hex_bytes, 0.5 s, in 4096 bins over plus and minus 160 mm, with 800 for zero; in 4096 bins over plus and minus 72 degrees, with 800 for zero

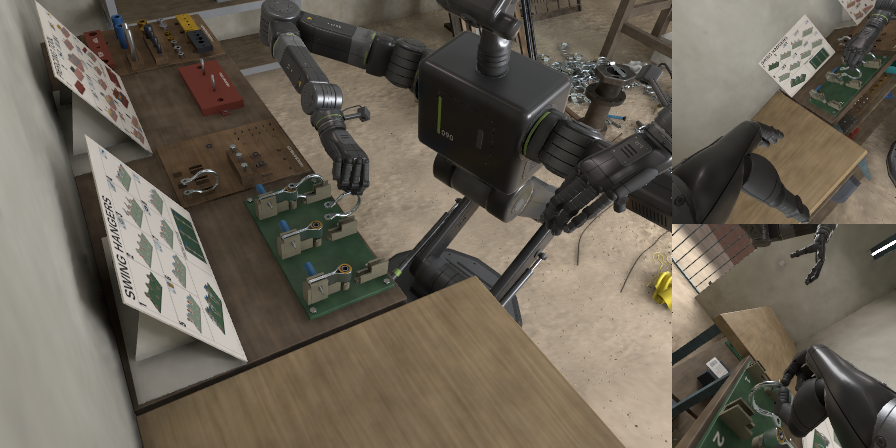R 46 751 828, -3 83 -55, 54 -45 -71, 0, tips 18 37 105, 20 53 108, 7 45 63, -10 42 56, -22 42 51. L 382 550 582, 0 100 0, 98 0 22, 96, tips 15 12 123, 21 -106 124, 4 -106 125, -13 -107 122, -28 -104 102. Base. Camera 861, 2 71 71, 100 -2 0

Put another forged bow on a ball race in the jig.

8158028237F8800806FFF800800800800800800800800800800800800800800800800800800800800800000800800800800800800800800800800800800800800800800800800
